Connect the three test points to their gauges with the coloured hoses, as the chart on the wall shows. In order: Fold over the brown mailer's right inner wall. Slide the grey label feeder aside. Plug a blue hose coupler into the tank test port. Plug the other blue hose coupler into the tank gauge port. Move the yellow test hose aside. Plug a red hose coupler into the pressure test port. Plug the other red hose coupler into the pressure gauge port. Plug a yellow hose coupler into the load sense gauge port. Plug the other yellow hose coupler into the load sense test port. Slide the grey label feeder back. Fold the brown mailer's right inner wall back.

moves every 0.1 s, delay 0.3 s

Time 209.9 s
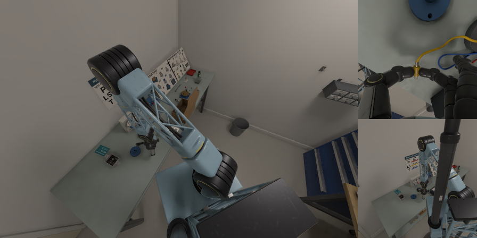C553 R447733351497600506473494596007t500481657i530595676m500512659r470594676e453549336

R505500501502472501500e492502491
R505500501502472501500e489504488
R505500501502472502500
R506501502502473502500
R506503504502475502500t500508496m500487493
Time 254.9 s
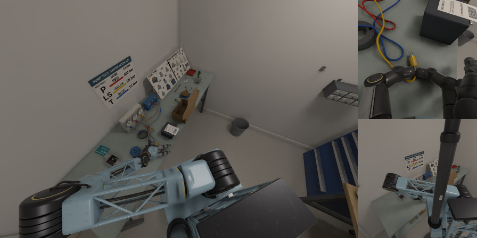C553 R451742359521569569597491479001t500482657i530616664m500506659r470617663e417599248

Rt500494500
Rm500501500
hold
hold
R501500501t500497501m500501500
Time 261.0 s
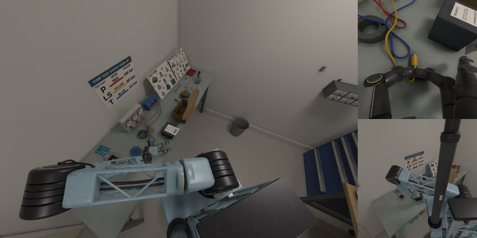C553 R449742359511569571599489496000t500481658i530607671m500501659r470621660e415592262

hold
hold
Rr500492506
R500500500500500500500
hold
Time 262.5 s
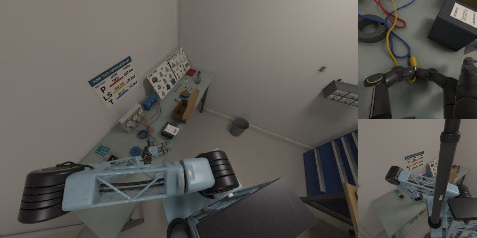C553 R449742359512570571599487496008t500480657i530617664m500512659r470622660e416592261

Rt500496501r500503497
Ri500502498r500505496
Rt500497501i500504496r500503497
R500500501t500493501m500504500r500504496
R501498502501500501500t500492501m500505500r500501499
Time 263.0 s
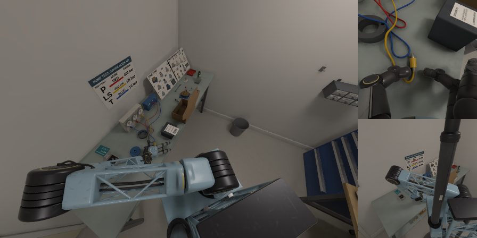C553 R449742359512570571599488496027t500473657i530621660m500524660r470621661e416592262

R501491500t500492501r500501499
R500483497t500495500
R500476493t500500499
R500472490t500503500e512477476
R499474488t500504500e513479471
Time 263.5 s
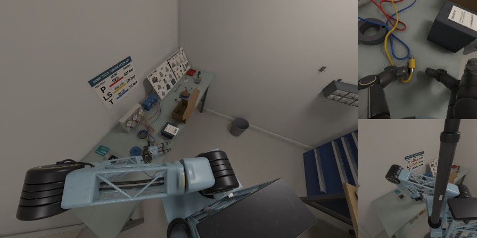C553 R450739359511569571599489496039t500466658i530622659m500528660r470624657e416590262

R499478486
R500484490
R500490494
R501495497
hold
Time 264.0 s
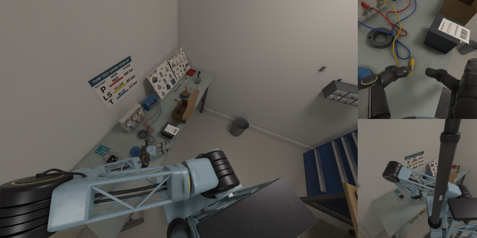C553 R449726353511569571599489496036t500469658i530622659m500528660r470625657e422578252

hold
R499504503500499500500i500503497m500499500
R498509505500498500500t500504500m500495500
R498516510500497500500
R498522513500496500500t500505500
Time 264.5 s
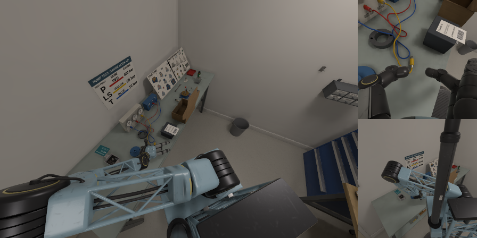C553 R449724352511569571599489496036t500469658i530622660m500528660r470625657e424576248

R498525513500496500500t500499500
R497525512500496500500t500502499i500502498m500494498r500497502e488524522
R498521508500497500500t500499500i500504497m500499500r500501500e491521515
R499517504t500501500m500499500
R501513501t500502501m500502501r500502499
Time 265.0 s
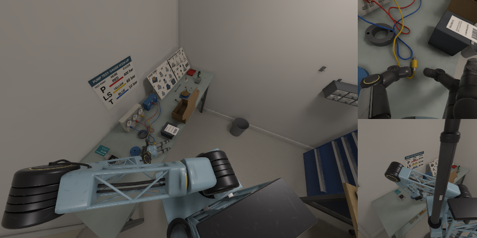C553 R448735357507569572599488502028t500472658i530621660m500524660r470624657e419583259

R500510500t500502500
R500506500t500502500
R501505500m500501500
Rt500501501r500502498
Rt500501501m500498500r500499501
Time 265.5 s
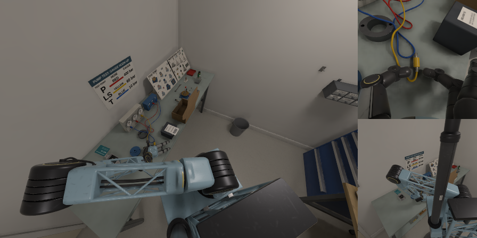C553 R447742360505569573599489504024t500474657i530624657m500522660r470625656e415592264

Rt500504501m500495500
Rm500495500
Rt500499501m500495500
Rm500495500
Rm500495500
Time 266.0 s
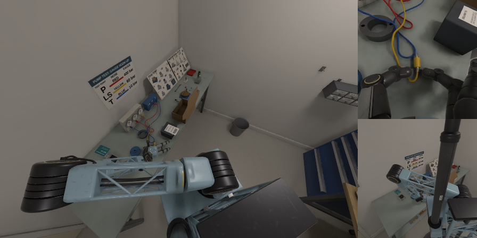C553 R447742359505569572599489504021t500476657i530625657m500520660r470626656e415591266

Rm500495500
Rm500495500
Rm500495500
Rm500495500
Rm500495500
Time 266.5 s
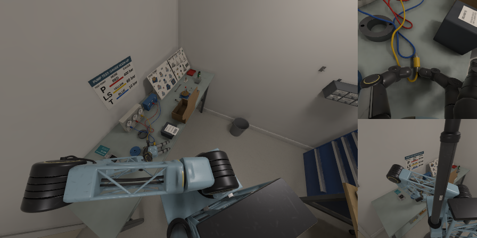C553 R447742360505569572599489503014t500475657i530625657m500513660r470626656e415591266

Rm500495500
Rt500502501m500497499
Rt500507499i500497502m500493495r500497502
Rt500512497i500493506m500487491r500494505
Rt500513495i500493506m500484489r500492507
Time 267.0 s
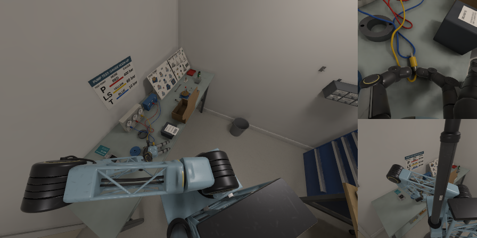C553 R447742360505569572599489503008t500475657i530625657m500506661r470626656e415591266

Rt500512496i500492506m500487492
Rt500510497i500492506m500490495
Rt500510496i500492506m500489494r500493506
Rt500511496i500492505m500488493r500492506
Rt500512495i500492505m500487492r500492506
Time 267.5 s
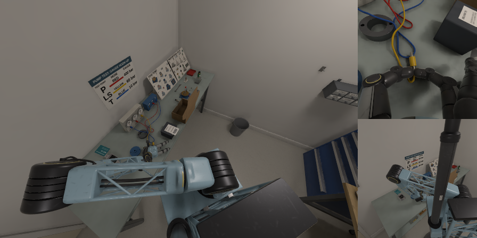C553 R447742359506569572599488503000t500479657i530615664m500501657r470624658e415591265

Ri500493504m500486492
R502503500t500513494i500493504m500485491r500492506
R503500501t500514494i500494503m500484490
R504495501i500494503r500492506
R504489501t500514493i500495502m500484489r500492506
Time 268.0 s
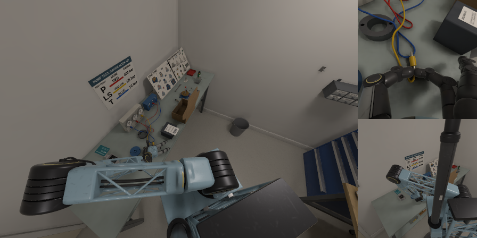C553 R447742359506569572599488504000t500480658i530604672m500501658r470622659e415591265

R504483501t500514492i500496502r500492505
R505481500t500511494i500496502m500488492r500492505e506485498
R505485500t500508496m500493495r500492505
R503491500r500492505
R502496500r500492505
